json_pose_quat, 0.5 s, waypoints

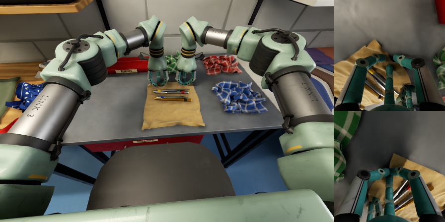R 611 -139 791, 0 0 -100, -100 7 0, 0, tips 0 -7 142, 7 4 143, -7 4 143. L 617 -7 796, 0 0 -100, 100 -6 0, 21, tips 0 19 148, 16 -9 147, -16 -9 147. Base. Head -5 51. Camera 99 -7 1208, 62 -5 -78, -8 -100 0
{"right": {"position": [0.611, -0.139, 0.791], "rotation": [0.000, -0.683, 0.730, -0.002], "gripper": 0.000, "thumb": [0.000, -0.007, 0.142], "index": [0.007, 0.004, 0.143], "middle": [-0.007, 0.004, 0.143]}, "left": {"position": [0.617, -0.007, 0.796], "rotation": [0.003, 0.728, 0.685, 0.000], "gripper": 0.021, "thumb": [0.000, 0.019, 0.148], "index": [0.016, -0.009, 0.147], "middle": [-0.016, -0.009, 0.147]}, "base": [0.000, 0.000, 0.000], "head": [-0.082, 0.897]}

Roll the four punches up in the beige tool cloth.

{"right": {"position": [0.611, -0.140, 0.785], "rotation": [-0.002, -0.683, 0.730, -0.001], "gripper": 0.001, "thumb": [0.000, 0.004, 0.137], "index": [-0.009, -0.005, 0.132], "middle": [0.009, -0.005, 0.132]}, "left": {"position": [0.617, -0.006, 0.788], "rotation": [0.000, 0.728, 0.685, -0.001], "gripper": 0.012, "thumb": [0.000, -0.009, 0.133], "index": [-0.015, 0.008, 0.127], "middle": [0.015, 0.008, 0.125]}}
